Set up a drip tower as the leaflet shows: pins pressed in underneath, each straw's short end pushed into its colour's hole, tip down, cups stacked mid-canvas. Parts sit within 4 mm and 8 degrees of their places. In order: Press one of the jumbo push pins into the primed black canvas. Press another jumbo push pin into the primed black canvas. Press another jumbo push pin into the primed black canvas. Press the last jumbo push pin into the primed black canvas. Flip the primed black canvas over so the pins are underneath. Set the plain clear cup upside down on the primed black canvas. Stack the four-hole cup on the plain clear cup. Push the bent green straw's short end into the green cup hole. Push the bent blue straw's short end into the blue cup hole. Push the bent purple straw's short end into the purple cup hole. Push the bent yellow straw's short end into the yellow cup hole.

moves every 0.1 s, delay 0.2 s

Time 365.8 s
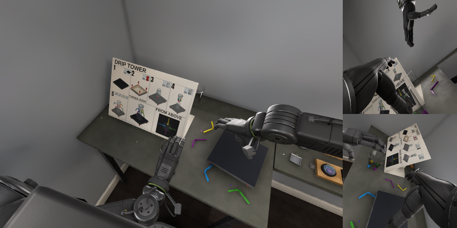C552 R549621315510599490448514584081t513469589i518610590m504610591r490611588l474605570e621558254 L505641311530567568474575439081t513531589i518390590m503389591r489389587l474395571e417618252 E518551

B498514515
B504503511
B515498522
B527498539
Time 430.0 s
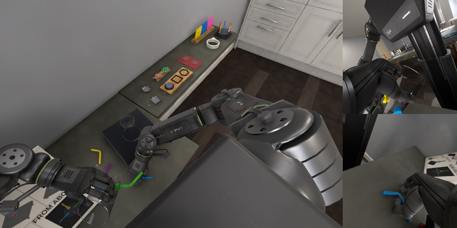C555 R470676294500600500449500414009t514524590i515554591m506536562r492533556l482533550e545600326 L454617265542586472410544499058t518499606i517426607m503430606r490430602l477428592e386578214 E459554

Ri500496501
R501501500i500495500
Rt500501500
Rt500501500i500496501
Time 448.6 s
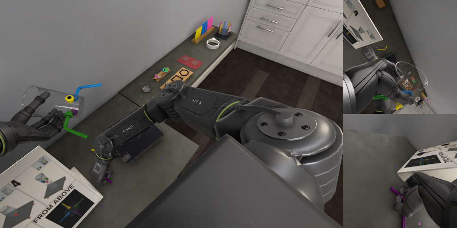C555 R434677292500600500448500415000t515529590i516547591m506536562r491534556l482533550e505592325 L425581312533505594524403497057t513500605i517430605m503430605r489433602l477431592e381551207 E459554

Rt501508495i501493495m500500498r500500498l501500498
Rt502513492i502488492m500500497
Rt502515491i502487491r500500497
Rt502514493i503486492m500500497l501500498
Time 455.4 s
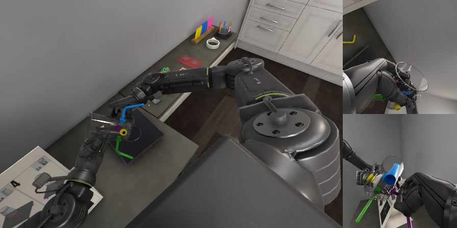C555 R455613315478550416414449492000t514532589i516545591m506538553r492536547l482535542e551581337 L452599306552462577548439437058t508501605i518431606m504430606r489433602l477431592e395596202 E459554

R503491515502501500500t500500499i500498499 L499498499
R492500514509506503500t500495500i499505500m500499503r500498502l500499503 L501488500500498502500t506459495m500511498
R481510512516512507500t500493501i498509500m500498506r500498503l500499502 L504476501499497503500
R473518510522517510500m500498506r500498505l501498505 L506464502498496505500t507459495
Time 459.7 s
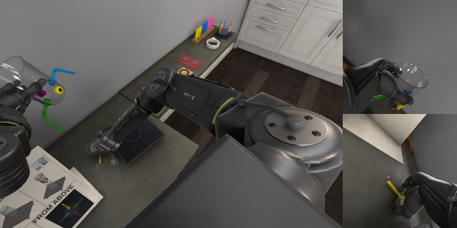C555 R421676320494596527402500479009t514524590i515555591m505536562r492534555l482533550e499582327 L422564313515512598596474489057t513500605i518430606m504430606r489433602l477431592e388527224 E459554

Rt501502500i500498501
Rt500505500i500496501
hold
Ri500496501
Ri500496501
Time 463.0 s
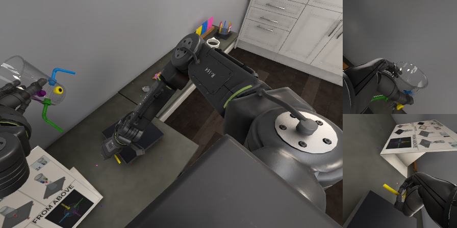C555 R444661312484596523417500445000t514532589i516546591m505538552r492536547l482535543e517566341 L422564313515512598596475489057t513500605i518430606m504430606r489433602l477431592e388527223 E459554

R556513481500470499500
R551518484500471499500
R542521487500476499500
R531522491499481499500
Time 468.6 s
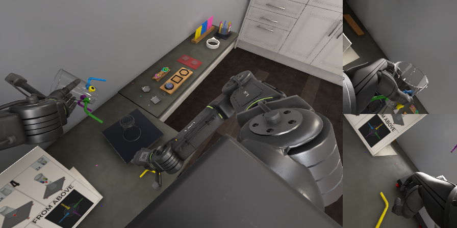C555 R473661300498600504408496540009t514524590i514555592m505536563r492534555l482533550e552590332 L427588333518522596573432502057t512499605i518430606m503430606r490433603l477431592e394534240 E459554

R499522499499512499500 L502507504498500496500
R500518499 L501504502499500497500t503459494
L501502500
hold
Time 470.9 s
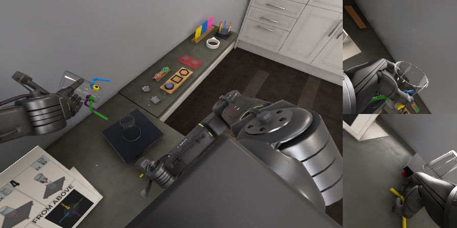C555 R472676300500600500425500566009t514524590i515555591m505536563r492534555l482533550e547602324 L427592336519523595567426504057t514499605i518430606m503430606r490433603l477431592e395537242 E459554

hold
hold
Ri500496501
Ri500496501
Ri500496501
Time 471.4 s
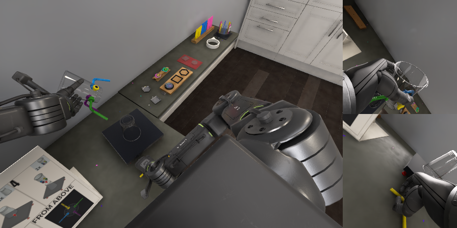C555 R472676300500600500425500566003t514528590i515552591m505536563r492534555l482533550e547602324 L427592337519523595567426504057t514499605i518430606m503430606r490433603l477431592e395537242 E459554

Rt500502501i500496501
Rt500503501i500496501
Rt500504501i500496501
R501502499t501502499i501498499
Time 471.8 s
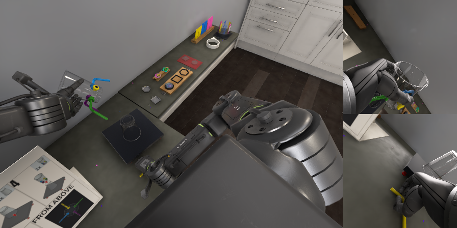C555 R472676300500600500425499566000t514529590i515548591m505536563r492534555l482533550e547602324 L427592337519523595567426504057t514499605i518430606m503430606r490433603l477431592e395537242 E459554

Rt502508495i502493495m500500498r500500498l500500498
Rt503514491i503488491m500500497
Rt502514491i502487491r500500497l501500498
Ri502486492m500500497l501501498
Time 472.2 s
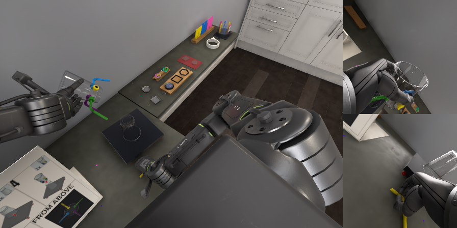C555 R472676300500600500425500566000t515531590i516546591m505536562r492534555l482533549e547602324 L427592337519523595567426504057t514499605i518430606m503430606r490433603l477431592e395537242 E459554

Rt502513493m500500497r500500498
Rr500500498l500500498
Rm500500497r500500498l500500498
hold
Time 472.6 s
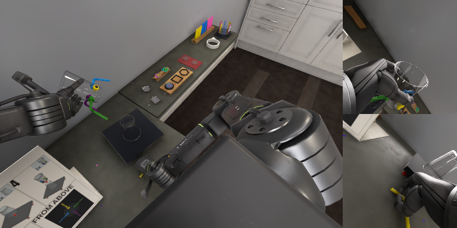C555 R472676300500600500425500566000t515532589i516546590m505536558r492534552l483534547e547602324 L427592337519523595567426504057t514499605i518430606m503430606r490433603l477431592e395537242 E459554

Rm500500497r500500498l500500498 Lt501459494m501510499r500503499
hold
R501498500
R501491500i503486491m500501499r500501499l500501499 L502500500500500499500r500505500
R501480501 L503501501500499498500
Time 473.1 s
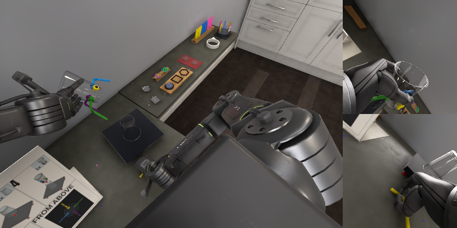C555 R472676300500600500425500566000t515532589i516545591m506536554r492534549l482534544e547602324 L427592337519523595567426504057t513499605i518430606m504429606r490433602l477431592e395537242 E459554

R501467502502500500500 L504501502
R501457510507500501500e505484512 L505501502500499498500r500503499
R502451520513501503500i503486490m500501499r499501499e508484511 L505501502500499497500
R501451526518501504500e525501492 L505501501
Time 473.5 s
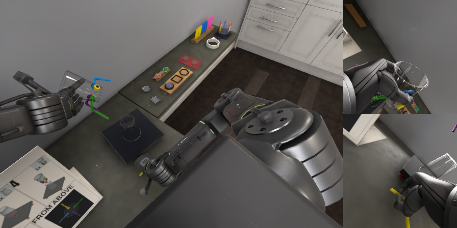C555 R472670300500600501425499566000t515532589i516545591m506537553r492534548l482535543e548600325 L428592337519523595566425505057t513499605i518430606m504430606r490433603l477431592e395537243 E459554

R501455528519502504500e539519471 L504501501501499498500r500505500
R503461528519502504500e540526461 L504501501501500498500
R504460531521502504500e533522462 L505501501501499498500
R503455533524501504500e524515470 L505502502500499497500r500503500
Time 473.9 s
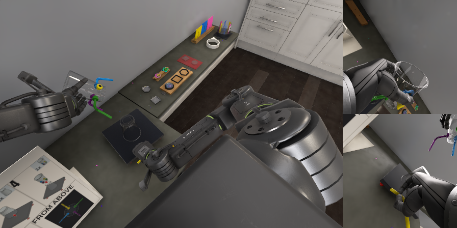C555 R472654308496598518426485566000t515532589i516545591m506538552r491535547l482535543e556599324 L430593338519523596564423506057t513499605i518430606m504429606r489433602l477431592e396538244 E459554

R501449534527500503500e516510479 L505502503500499497500
R499447533528499503500e510508484 L504502503500499497500
R497445531529498503500e507508485 L504502502500499497500
R496444530530498502500e505509484 L504501502
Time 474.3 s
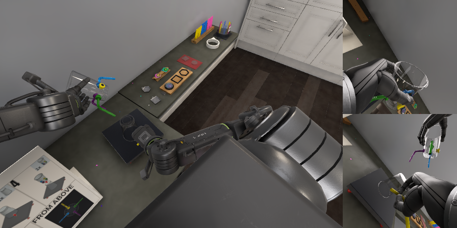C555 R472638321492590543428465560000t515532589i516545591m506538552r491535547l482535543e565605313 L431594339518522596561421506057t513499605i518430606m504429606r489433603l477431592e397539246 E459554

R494443529531497502500e502510484 L505501501501499497500
R493443528532497501500e500508488 L505501501
R491444527532496499500e497501501 L504501501500500498500
R489444526533495498500 L504501502500500498500
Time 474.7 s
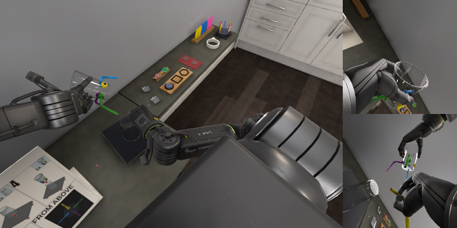C555 R471618333488570571428445542000t515532589i516545591m506538552r491535547l482535543e567608308 L433594341518521596559419507057t513499605i518430606m504429606r489433603l477431592e397540247 E459554

R486447525533494496500 L504501502500499498500
R484449523534493494500 L503501501500499498500
R481456520532493493500 L503501501500499498500
R478463517530494492500 L503501500
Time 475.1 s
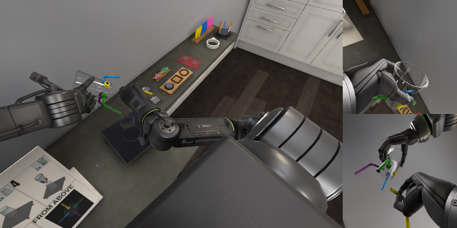C555 R467598343484538591424436514000t515532589i516545591m506538552r491535547l482535543e566607311 L434595342518520596556418507057t513499605i518430606m504429606r489433603l477431592e398542248 E459554

R477480511523495494500 L503500500501500498500
R478500504515497496500 L502500500
R483511498507498498500
R491510497t502513494i503486489r500501499 L501500499500500499500
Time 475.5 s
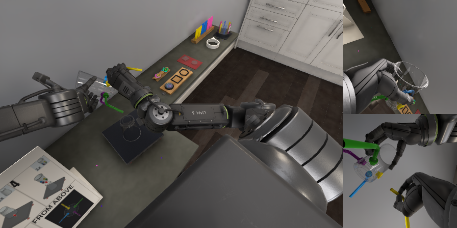C555 R459583350479505598419443486000t515532589i516545591m506538552r491535547l482535543e562602318 L435596342518520596555417507057t513499605i518430606m504429606r489433603l477431592e399542248 E459554

hold
hold
hold
R499500498499499500500
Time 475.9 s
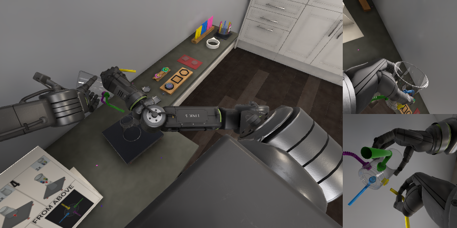C555 R455586350478500598418446481000t515532590i516545591m506538552r491536547l482535543e559605317 L436596343518519596553416507057t513499605i518430606m504429606r489433603l477431592e399543249 E459554

R497501498498493501500e505493505
R495504497496487503500
R494505497496487503500
R494507497496490502500
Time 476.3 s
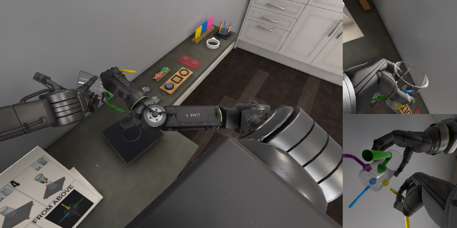C555 R454587350473501596420445478000t515532590i516545591m506538552r491536547l482535543e560604318 L436596343518519596553416507057t513499605i518430606m504429606r489433603l477431592e399543249 E459554

R495507498
R495507497499497500500
R495506497
R495506497
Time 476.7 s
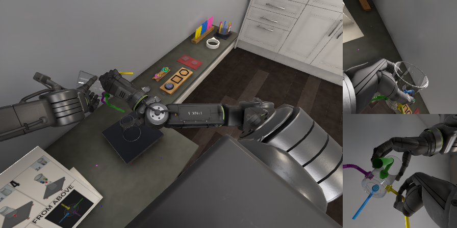C555 R452590350463504593424442472000t515532590i516545591m506538552r491536547l482535543e562602318 L436596343518519596553416507057t513499605i518430606m504429606r489433603l477431592e399543249 E459554

R495507498
R495507497 Lm500511498r501505499
R494508497
R494508497
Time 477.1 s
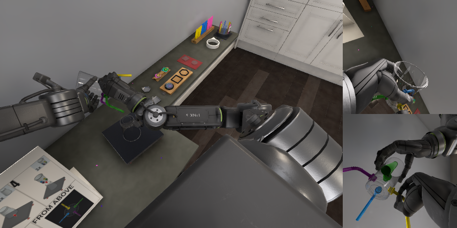C555 R450592349462504592424442471000t514532590i516545591m506538552r491536547l482535543e561603318 L435596343518520596554416507057t512498605i518429606m504428606r489432603l477431592e399543249 E459554

hold
hold
Lt504461494i498527496m499515498r500507499
hold
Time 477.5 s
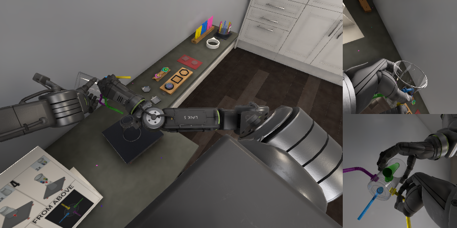C555 R449594349462504592424442471000t513532590i516545591m506538552r491536547l482535543e560605317 L435597342517520596554416508057t512496606i519427606m504426606r490430602l477431592e399543248 E459554

L504497499501500499500
hold
hold
R500498498
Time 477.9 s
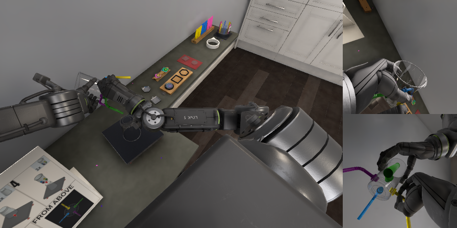C555 R449594349462504592424442471000t513532590i516545591m506538552r491536547l482535543e559605317 L435597342517520597554416508057t512496606i518426606m504426606r490429602l477431592e399543249 E459554

R502495498
R504493499 L503497500t505461493i499528495r500507500
R505492499
hold
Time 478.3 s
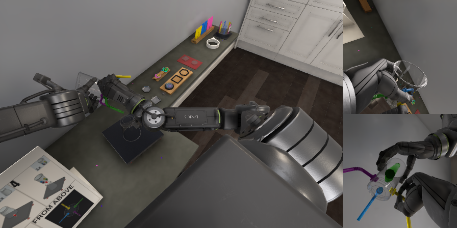C555 R450593349462505592424442471000t513532590i516545591m506538552r491536547l482535543e560605317 L435596342517520597554416508057t513496606i517427606m503427606r490430602l477431592e399543249 E459554

R502496498t503510495i502489491
R504498492t501503498i501496497 Lr500506499
R506498485t500499500i500501500
R507498481t499498500e505500498
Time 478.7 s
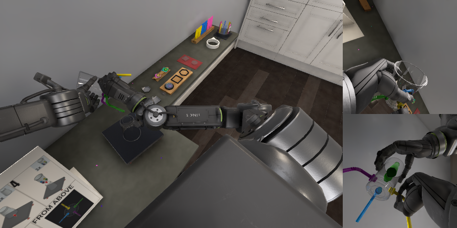C555 R451591349462505592424442471000t514532590i516545591m506538552r491536547l482535543e561604317 L436596343518519597554416507057t515497606i517428606m503428606r490432602l477431592e399543249 E459554

R507498481t499498500i499501500 Lt502460494i500525496m501512498r501506500
R505499487t500492500i499508500m500499504r500499503l500500502
Rt501493501i499509500m500499505l500499503 Lr501503500
Ri499507500m500498507r500498506l500498505
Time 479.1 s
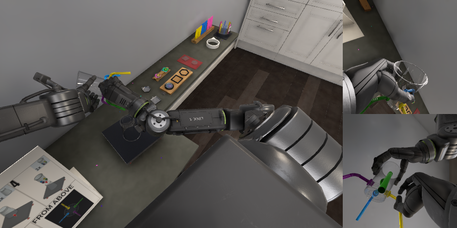C555 R453591344462505592424442471000t513530590i516547591m506538552r491536547l482535543e563603317 L436596343517519597553416507057t516498606i517429606m503429606r489433602l477431592e399543249 E459554

Rm500499506r500500504l500499503 Lt499460493
Rt500499500r500500503l500500503
Rm500500503r500500502
Rl501500502 Lt498460493r500504499
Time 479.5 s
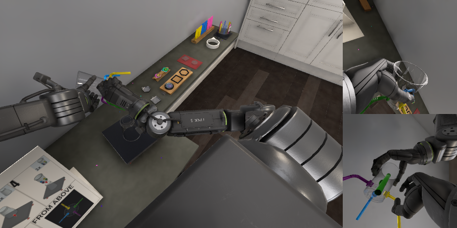C555 R453591343462505592424442471009t514524591i515555591m506536560r492534553l482533548e563604316 L436596343517519597553416507057t516498606i518429606m504429606r490433602l477431592e399543249 E459554

Rr500500502
R500499498r500500501
Lr500506500
Rr500499501
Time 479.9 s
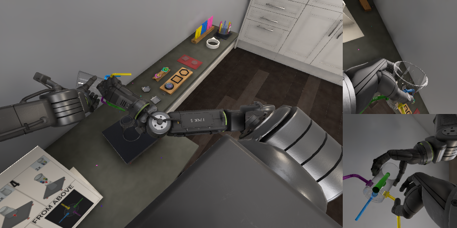C555 R453591343462505592424442471010t514523590i515555591m506536562r492534555l482533550e563604316 L436596343517519597553416507057t514498606i518429606m504429606r490433602l477431592e399543249 E459554

hold
Lt499460494r501504499
hold
R503502493500500499500t499494501i499506500
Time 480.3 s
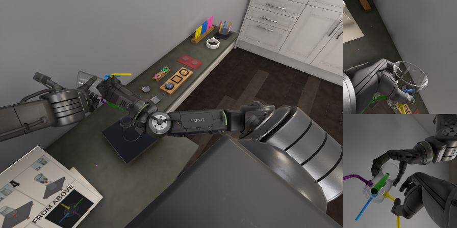C555 R453591343462505592424442471010t514523590i515555591m506536562r492534556l482533550e563604316 L436596343517519597553416507057t514498606i518429606m504429606r489433603l477431592e399543249 E459554

R509509483500500497500t499489501i498511500 Lr500506499
R515516472500499495500t498485503i498515503
R520522463500498494500t499484508i499517509
R520527460500498493500t500485512i500518513
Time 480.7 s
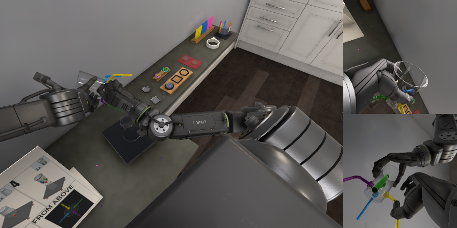C555 R455593339462506592423443472021t513516591i513563592m506536562r492533556l482533550e565604315 L436596343517519597553416507057t513498606i518429606m504429606r490432602l477431592e399543249 E459554

R518531459499499492500t501484509i500517508e515503484
R513536463498501490500t501486504e508508483
R506540467496503488500t500492500e500514481
R498544472495505487500t499496500e491521478
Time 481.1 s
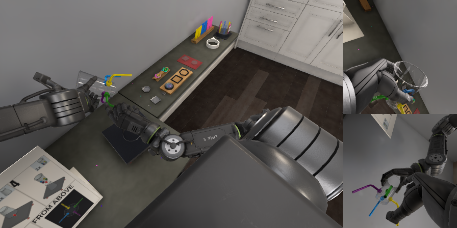C555 R462603326461510592418450470053t513496604i512587604m506536562r492533556l482533550e571604310 L436596343517519597553416507057t513498606i518429606m504429606r489433602l477431592e399543249 E459554

R491547477494506487500e483524476
R486549483494508487500e476526476
R482549487493509486500
R478548491493509486500
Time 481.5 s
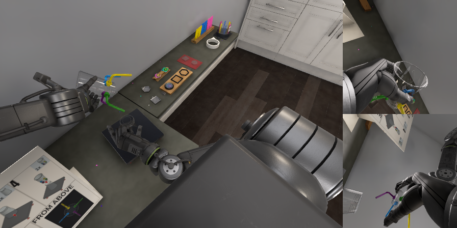C555 R461620317469521593410462478060t512489603i512589604m506536562r492533556l482533550e569611302 L436596343517519597553416507057t513498606i518429606m504429606r489433602l477431592e399543249 E459554

R475548494492509485500
R472546497491508485500
R469542502490508485500
R465536508488506485500
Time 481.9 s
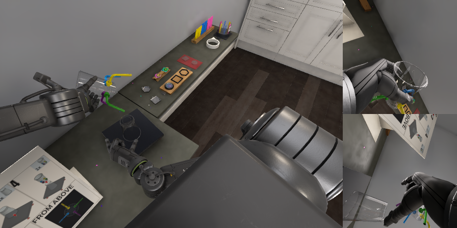C555 R454638315485532593403477492060t512489603i512589604m506536562r492533556l482533550e558620294 L436596343517519597553416507057t513498606i518429606m504429606r489433602l477431592e399543249 E459554

R460528515487505486500e448505502
R458518522486502487500
R458508527486500489500
R464502529486499491500
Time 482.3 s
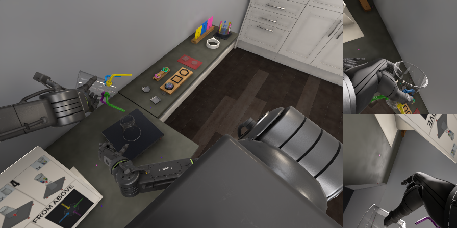C555 R441651318499546589400495502060t512489603i512589604m506536562r492533556l482533550e541624290 L436596343517519597553416507057t513498606i518429606m504429606r489433602l477431592e399543249 E459554

R473502528488498493500
R487506524491499496500
R502510518495499498500
R510510512 Lt501459494
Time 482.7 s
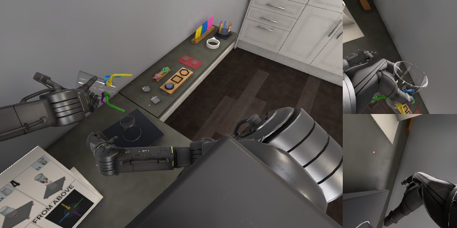C555 R430653328504559580400506501060t512489603i512589604m506536562r492533556l482533550e526622295 L436596343517519597553416507057t513498606i518429606m504429606r489433602l477431592e399543249 E459554

R509506506
R505502502
hold
hold
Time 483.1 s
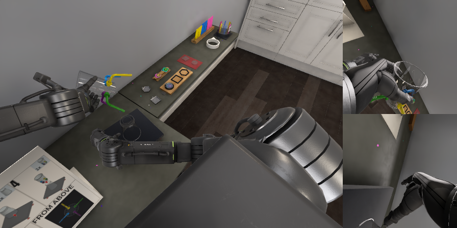C555 R431657332505562578400507500060t512489603i512589604m506536562r492533556l482533550e527621298 L436596343517519597553416507057t513498606i518429606m504429606r489433602l477431592e399543249 E459554

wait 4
R501500500
hold
hold
hold
R503499501
R506499502
